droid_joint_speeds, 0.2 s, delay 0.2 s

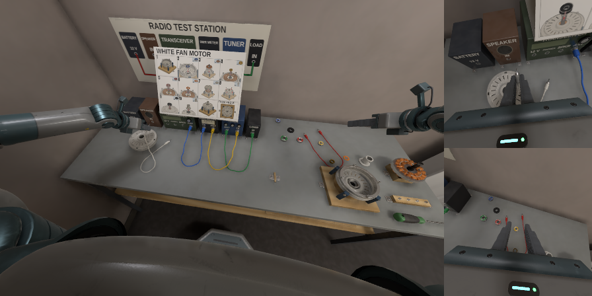R joints 110 79 -119 113 -113 42 34, 645 -469 230, 65 12 -75, 18 -98 0, 37. L joints 79 78 -103 112 -131 44 54, 606 491 89, 57 0 -82, 0 -100 0, 11. Torso joints 747. Base. Camera 127 11 663, 58 9 -81, 15 -99 0

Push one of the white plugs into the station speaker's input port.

[0.00, 0.00, 0.00, 0.00, 0.00, 0.00, 0.00, 0.71, -0.02, -0.01, 0.01, -0.04, 0.02, -0.03, -0.03, 1.00, 0.000, 0.000, 0.000, 0.00]
